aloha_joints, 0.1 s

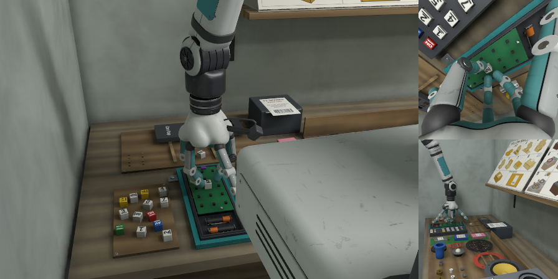R joints -20 42 113 -1 26 -68, 504 157 865, 0 -1 -100, 3 100 -1, 20, tips 0 -18 146, 112 -37 130, 10 15 147, -11 14 147, -112 -37 129. Torso joints 762. Base. Camera -133 320 1289, 86 -23 -46, -25 -97 0
[-0.342, 0.728, 1.975, -0.019, 0.446, -1.182, 0.13, 0.000, -0.018, 0.146, 0.112, -0.037, 0.130, 0.010, 0.015, 0.147, -0.011, 0.014, 0.147, -0.112, -0.037, 0.129, 0.762, 0.000, 0.000, 0.000]

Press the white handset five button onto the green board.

[-0.341, 0.719, 1.975, -0.018, 0.455, -1.184, 0.12, 0.000, -0.018, 0.146, 0.113, -0.037, 0.129, 0.010, 0.014, 0.147, -0.011, 0.014, 0.147, -0.113, -0.037, 0.130, 0.762, 0.000, 0.000, 0.000]
